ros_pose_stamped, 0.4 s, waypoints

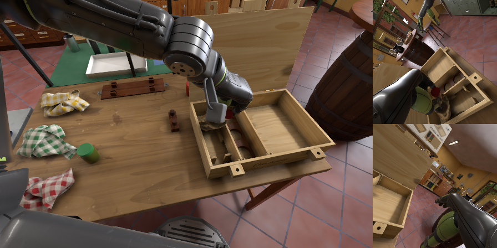R 403 -443 227, 41 4 -91, 90 11 41, 96, tips 15 -12 123, 21 106 124, 4 106 125, -13 107 122, -28 104 102. L 385 -41 209, 17 6 -98, -37 93 -1, 8, tips 16 -31 124, 15 -64 125, 7 -45 63, -10 -43 56, -22 -41 51. Base. Head 10 52. Camera 93 11 525, 61 11 -79, 17 -98 0
right_pose: {position: {x: 0.4032, y: -0.4433, z: 0.2272}, orientation: {x: 0.650, y: 0.730, z: 0.156, w: 0.143}}
right_gripper: {position: 0.0960}
right_thumb: {thumb_x: 0.0150, thumb_y: -0.0121, thumb_z: 0.1231}
right_index: {index_x: 0.0211, index_y: 0.1057, index_z: 0.1242}
right_middle: {middle_x: 0.0040, middle_y: 0.1063, middle_z: 0.1253}
right_ring: {ring_x: -0.0125, ring_y: 0.1067, ring_z: 0.1216}
right_little: {little_x: -0.0281, little_y: 0.1044, little_z: 0.1022}
left_pose: {position: {x: 0.3846, y: -0.0411, z: 0.2095}, orientation: {x: -0.189, y: 0.978, z: 0.014, w: 0.089}}
left_gripper: {position: 0.0081}
left_thumb: {thumb_x: 0.0157, thumb_y: -0.0311, thumb_z: 0.1241}
left_index: {index_x: 0.0151, index_y: -0.0637, index_z: 0.1251}
left_middle: {middle_x: 0.0065, middle_y: -0.0446, middle_z: 0.0627}
left_ring: {ring_x: -0.0100, ring_y: -0.0433, ring_z: 0.0558}
left_little: {little_x: -0.0218, little_y: -0.0415, little_z: 0.0508}
base: {forward: 0.0000, left: 0.0000, turn_left: 0.000}
head: {pan: 0.176, tilt: 0.908}

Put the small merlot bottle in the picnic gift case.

right_pose: {position: {x: 0.4036, y: -0.4433, z: 0.2271}, orientation: {x: 0.650, y: 0.730, z: 0.155, w: 0.143}}
right_thumb: {thumb_x: 0.0149, thumb_y: -0.0120, thumb_z: 0.1231}
right_index: {index_x: 0.0211, index_y: 0.1056, index_z: 0.1243}
right_ring: {ring_x: -0.0126, ring_y: 0.1067, ring_z: 0.1216}
left_pose: {position: {x: 0.3795, y: -0.0420, z: 0.2033}, orientation: {x: -0.190, y: 0.978, z: 0.015, w: 0.086}}
left_gripper: {position: 0.0000}
left_thumb: {thumb_x: 0.0183, thumb_y: -0.0631, thumb_z: 0.1101}
left_index: {index_x: 0.0220, index_y: -0.0312, index_z: 0.1094}
left_middle: {middle_x: 0.0065, middle_y: -0.0445, middle_z: 0.0630}
left_ring: {ring_x: -0.0102, ring_y: -0.0435, ring_z: 0.0556}
left_little: {little_x: -0.0214, little_y: -0.0415, little_z: 0.0508}
